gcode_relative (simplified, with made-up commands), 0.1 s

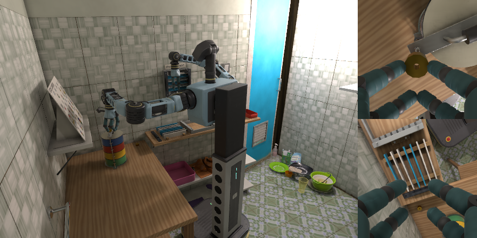R 405 -20 450, -1 0 -100, -80 60 1, 22, tips 19 -19 131, 19 19 131, -19 19 131, -19 -19 131. L 394 514 291, 6 4 -100, 58 -81 0, 21, tips 19 18 131, 19 -20 131, -19 -8 127, -19 7 127. Base. Camera -806 987 817, 71 -60 -37, -66 -75 -5

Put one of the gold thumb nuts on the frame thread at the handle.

T1 G91 G1 X-0.4 Y-0.1 Z0.2 A0.0 B0.0 C0.0 S22.3
T2 G91 G1 X0.0 Y0.0 Z0.0 A0.0 B0.0 C0.0 S7.0
T2 M100 (thumb) 0.0 1.2 0.0
T2 M100 (index) 0.0 -1.1 0.0
